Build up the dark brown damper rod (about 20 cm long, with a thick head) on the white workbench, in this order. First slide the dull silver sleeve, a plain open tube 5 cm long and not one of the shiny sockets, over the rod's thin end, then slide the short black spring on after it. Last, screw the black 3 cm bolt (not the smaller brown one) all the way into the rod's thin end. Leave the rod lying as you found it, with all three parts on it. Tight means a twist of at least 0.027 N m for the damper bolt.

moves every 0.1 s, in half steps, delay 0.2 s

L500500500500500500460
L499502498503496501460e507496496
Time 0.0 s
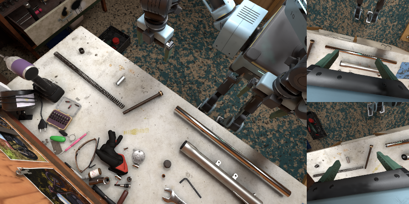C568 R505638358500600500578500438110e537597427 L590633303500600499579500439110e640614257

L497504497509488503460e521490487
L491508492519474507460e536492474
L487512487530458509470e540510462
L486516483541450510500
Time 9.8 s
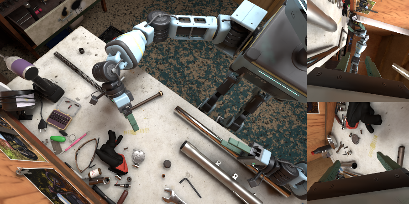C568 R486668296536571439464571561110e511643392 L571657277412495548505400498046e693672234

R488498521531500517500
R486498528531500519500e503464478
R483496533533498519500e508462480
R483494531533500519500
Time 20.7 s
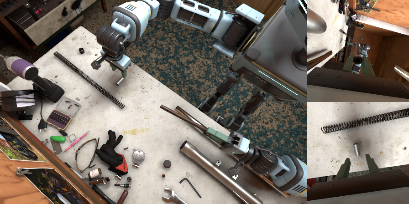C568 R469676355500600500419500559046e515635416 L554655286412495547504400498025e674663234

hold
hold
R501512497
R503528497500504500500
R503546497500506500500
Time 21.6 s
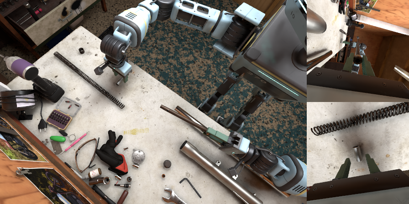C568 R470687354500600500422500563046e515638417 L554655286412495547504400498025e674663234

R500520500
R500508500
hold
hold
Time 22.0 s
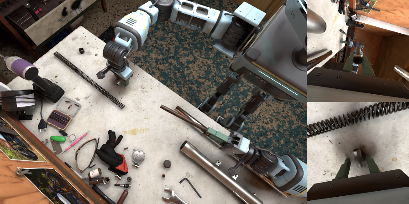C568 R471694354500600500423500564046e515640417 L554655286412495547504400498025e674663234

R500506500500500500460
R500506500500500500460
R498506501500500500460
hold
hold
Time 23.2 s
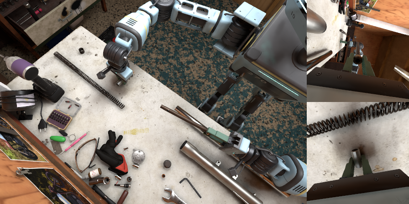C568 R471693354500600500423500564022e515640417 L554655286412495547504400498025e674663234

R516448478496470495500
R523446465494454494500e495478477
R531450452491436492500e495476472
R537456446488424489500e493482465
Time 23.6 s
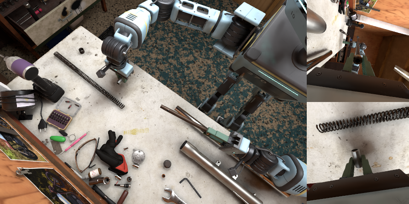C568 R473684352502600498415503553022e515638416 L554655286412495547504400498025e674663234

R540460441484418490500e495486466
R541462438480416492500e495486464
R542462440479416492500e493490460
R543462438475416493500e496488461
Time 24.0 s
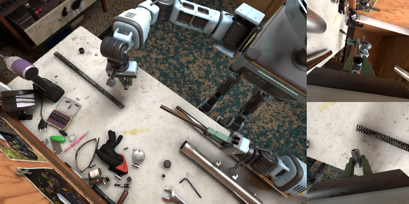C568 R480674340512599493401512501022e513633409 L553655286412495547504400498025e674663234

R544466440473418496500
R542466442474424498500
R544470446476436497500
R546478454480450498500
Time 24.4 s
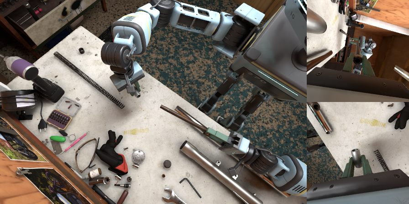C568 R490666326524596486421511439022e512631400 L553655286412495547504400498025e674663234

R541486464487470500500
R534494474494484500500
R526498483
R516500491
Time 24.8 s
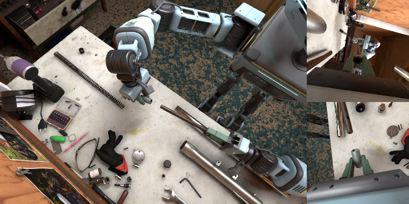C568 R499661316531594483450501414022e512630394 L554655286412495547504400498025e674663234

R507500496500500500500
hold
hold
hold
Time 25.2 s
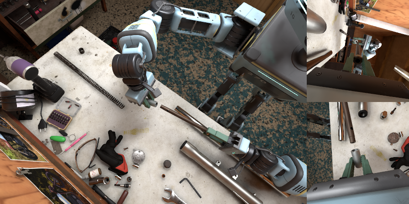C568 R503661314531593483453500412022e512630393 L554655286412495547504400498025e674663234

R509496495
R520492489501500502500
R520494489
R513498494e501490497
R503498497
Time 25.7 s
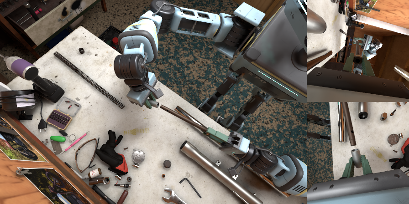C568 R505660312531594483453500412022e512630392 L553655286412495547504400498025e674663234

R502494499
R502492499
R502492499
R502492499
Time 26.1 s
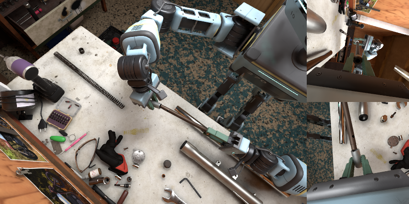C568 R507659311531594484453500412022e512628392 L554655286412495547504400498025e674663234

R500492500501500502500
R498490501506500513500
R498490501514500525500
R500490500516500531500
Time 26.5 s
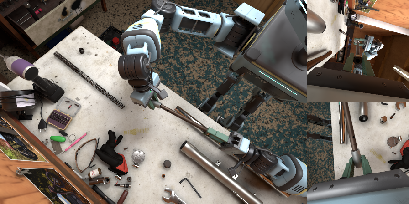C568 R507658311530594484453500412022e513628391 L554655286412494547505400497025e674665234

R500490500516500531500
R499492503516502529500
R502494499514502525500
R505500496509500514500
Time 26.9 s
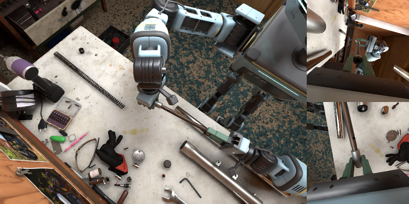C568 R507656311509599495453500412022e514623388 L554655286412494547505400497025e674665234

R507504496
R506504498
hold
hold
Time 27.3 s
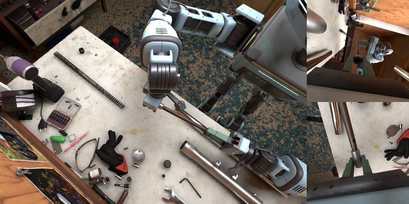C568 R507656311497600502452500412022e515621385 L554655286412495547504400498025e674663234

hold
R502500499
R507500496
R518500490
R531502484
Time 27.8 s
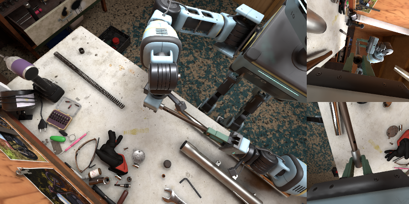C568 R508656311497600502452500412022e515621385 L554655286412495547504400498025e674663234

R546502475e506490479
R561502468e509484470
R573502460e512482460
R580502455
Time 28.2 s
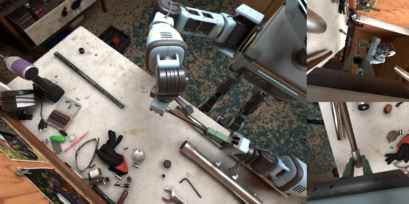C568 R514656307497600502452500412022e515620381 L553655286412496547504400498025e674663234

R582502455
R581502457
R572502462 L501500502
R559502468
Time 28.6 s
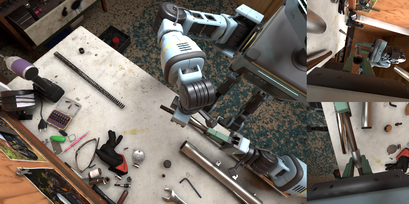C568 R532657298497600502452500412022e519617372 L553655286412495547504400498025e674663234

R541500476
R525500486500500500524
R513498494
hold
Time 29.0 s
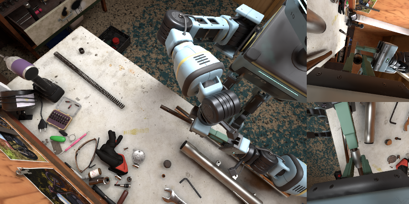C568 R545657291497600502453500412022e522615363 L554655286412495547504400498025e674663234

hold
hold
hold
hold
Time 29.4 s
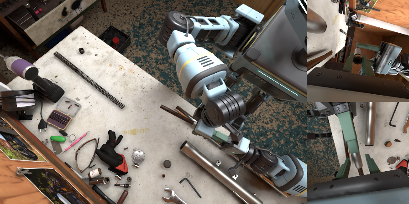C568 R546657290497600502452500412046e523615361 L554655286412496547504400498025e674663234

R500490500
R498474501
R493458504e508476506
R485448513501500502492
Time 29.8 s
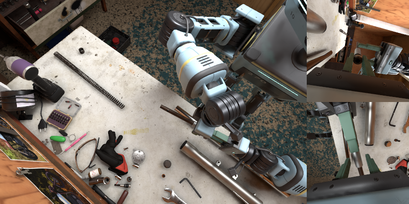C568 R546656290497600502452500412046e523615361 L554655286412495547504400498025e674663234

R466446530501502504500
R444454547504502505500
R424472564506502506500
R409484576506504506500
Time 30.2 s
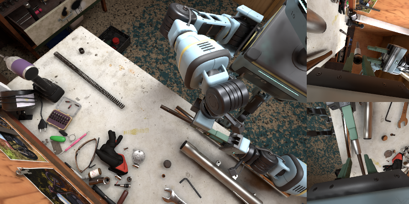C568 R540645295495600503452500412038e524610364 L554655286412495547504400498025e674663234

R402490580507504508500e481508571
R402492582507504510500e485508570
R402492582507504510500e487512565
R400492581507504508500e493508563
